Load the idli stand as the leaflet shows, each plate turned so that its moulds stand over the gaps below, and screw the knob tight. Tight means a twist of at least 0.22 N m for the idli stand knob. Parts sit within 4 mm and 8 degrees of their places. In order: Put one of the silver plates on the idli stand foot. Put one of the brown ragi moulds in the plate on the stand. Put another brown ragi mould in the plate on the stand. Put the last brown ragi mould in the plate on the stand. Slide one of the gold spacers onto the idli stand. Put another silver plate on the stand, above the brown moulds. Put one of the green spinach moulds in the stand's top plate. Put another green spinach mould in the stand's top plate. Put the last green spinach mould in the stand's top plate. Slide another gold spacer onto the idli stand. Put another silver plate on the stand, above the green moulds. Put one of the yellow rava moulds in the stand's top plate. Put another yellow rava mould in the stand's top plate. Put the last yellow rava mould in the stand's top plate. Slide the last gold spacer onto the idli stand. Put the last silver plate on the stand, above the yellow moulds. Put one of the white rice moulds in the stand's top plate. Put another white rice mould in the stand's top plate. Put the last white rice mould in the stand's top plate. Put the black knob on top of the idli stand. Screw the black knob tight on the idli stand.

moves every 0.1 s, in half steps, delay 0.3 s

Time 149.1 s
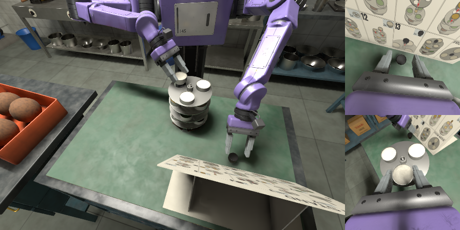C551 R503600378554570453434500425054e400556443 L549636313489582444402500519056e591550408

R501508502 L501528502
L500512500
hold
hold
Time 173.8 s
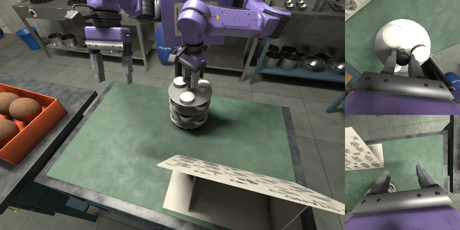C551 R456571338492591458402500519071e419535433 L511600369500600500448500585034e585565404

L501500502500594500500
hold
hold
hold
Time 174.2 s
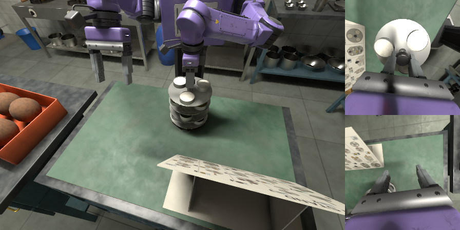C551 R456571338492591458402500519071e419536433 L511600369500600500523500597034e583573404

hold
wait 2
L501500502500500500512
hold
hold
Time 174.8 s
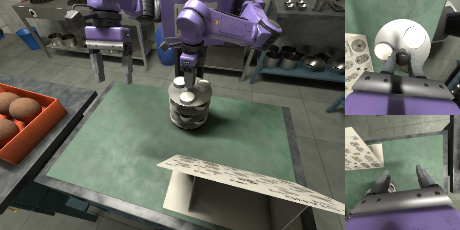C551 R456571338492591458402500519071e419536433 L511600369500600500536500593034e582575404

hold
L500500500500476500500
L500500500500434500500e506482499
L500500500500394500500
L502498499500370500500
